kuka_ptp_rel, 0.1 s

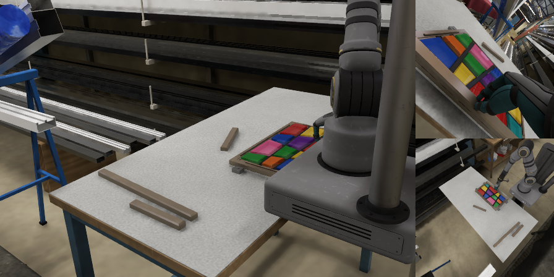R joints 63 26 -12 139 -93 -40 26, 234 -240 50, 1 -1 -100, 100 -1 1, 1, tips 12 30 105, 18 46 106, 3 43 105. Torso joints 582. Base. Camera -242 851 575, 59 -70 -39, -77 -63 -4

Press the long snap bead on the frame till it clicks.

PTP_REL {A1 -0.07, A2 -0.36, A3 -0.05, A4 0.20, A5 -0.20, A6 0.03, A7 0.24}
GRIP(0.0)
SET_thumb({thumb_x 1.0, thumb_y 4.7, thumb_z -1.8})
SET_index({index_x 0.0, index_y -2.6, index_z -1.7})
SET_middle({middle_x 0.0, middle_y -0.6, middle_z -1.7})
